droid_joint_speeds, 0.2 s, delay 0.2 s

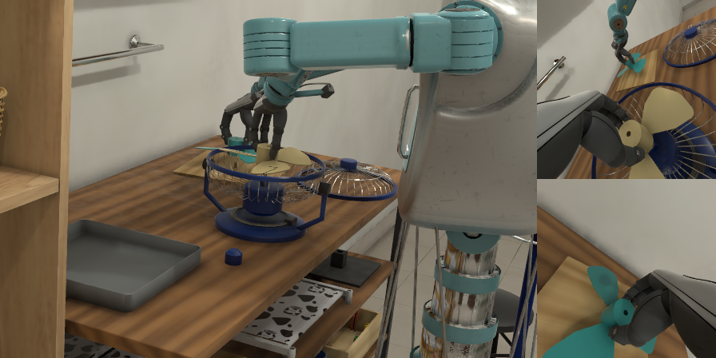R joints 73 40 -90 43 -116 35 -140, 646 -448 78, 0 0 -100, 94 -35 0, 38, tips 15 19 124, 21 73 125, 4 71 125. L joints 89 15 -103 102 49 -52 56, 448 -63 175, 0 0 -100, -68 73 0, 38, tips 15 -18 124, 22 -72 125, 4 -70 125. Torso joints 341. Base. Camera -67 1688 642, 27 -92 -28, -95 -30 9

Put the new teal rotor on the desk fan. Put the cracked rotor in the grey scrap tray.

[0.39, 0.34, 0.03, 0.75, -0.07, 0.52, 0.14, 0.76, 0.000, 0.000, 0.000, 0.000, 0.000, 0.000, 0.000, 0.000, 0.000, 0.22, 0.31, 0.10, 0.19, 0.21, -0.14, 0.03, 0.76, 0.000, 0.000, 0.000, 0.000, 0.006, -0.001, 0.003, 0.005, 0.001, 0.002, 0.000, 0.000, 0.00]
